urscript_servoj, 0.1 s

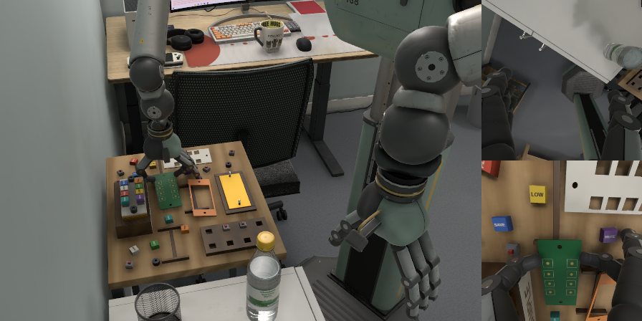R joints 79 50 -122 96 -54 -12 -24, 441 -338 833, -3 -6 -100, -93 37 1, 47, tips 0 -35 131, 23 83 143, 0 30 131, -23 83 142. L joints -51 133 38 114 -61 15 -120, 484 308 1095, 0 0 -100, 0 -100 0, 126, tips 0 76 145, 23 -74 147, 0 -74 147, -23 -74 147. Torso joints 871. Camera 935 525 1629, -53 -60 -60, -76 65 1
servoj([1.3867, 0.8760, -2.1345, 1.6841, -0.9387, -0.2122, -0.4111]) # right
rq_move(159) # right
set_thumb([0.000, -0.035, 0.131]) # right
set_index([0.023, 0.083, 0.143]) # right
set_middle([0.000, 0.030, 0.131]) # right
set_ring([-0.023, 0.083, 0.142]) # right
servoj([-0.8825, 2.3263, 0.6695, 1.9939, -1.0612, 0.2684, -2.1027]) # left
rq_move(0) # left
set_thumb([0.000, 0.076, 0.145]) # left
set_index([0.023, -0.074, 0.147]) # left
set_middle([0.000, -0.074, 0.147]) # left
set_ring([-0.023, -0.074, 0.147]) # left
set_torso([0.871])

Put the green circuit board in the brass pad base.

servoj([1.4103, 0.8920, -2.1265, 1.7130, -0.9651, -0.2123, -0.4000]) # right
rq_move(189) # right
set_thumb([0.000, -0.031, 0.130]) # right
set_middle([0.000, 0.023, 0.129]) # right
set_ring([-0.023, 0.082, 0.143]) # right
